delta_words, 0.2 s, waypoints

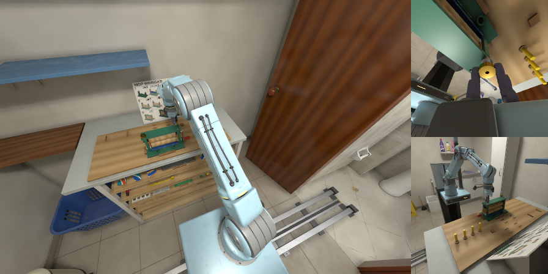R -182 514 626, 0 100 0, 15 0 99, 25. Base. Camera 1545, 0 72 70, 100 0 0

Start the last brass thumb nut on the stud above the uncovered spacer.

R down 6 close 25 B500500500
